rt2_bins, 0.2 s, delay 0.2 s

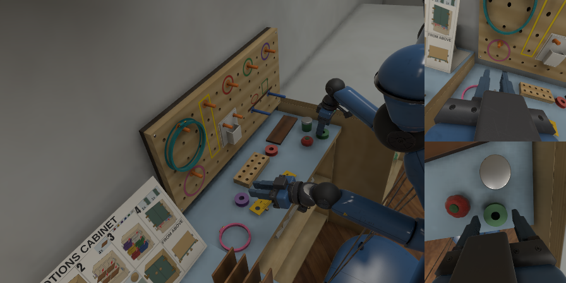R 429 -328 50, 17 0 -98, -2 -100 0, 71. L 432 257 228, 96 14 -24, 14 -99 0, 25. Base. Camera 37 819 1016, 53 -56 -64, -80 -57 -17

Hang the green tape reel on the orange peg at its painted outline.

0 128 128 119 128 128 128 64 128 128 128 128 128 128 188 128 128 128
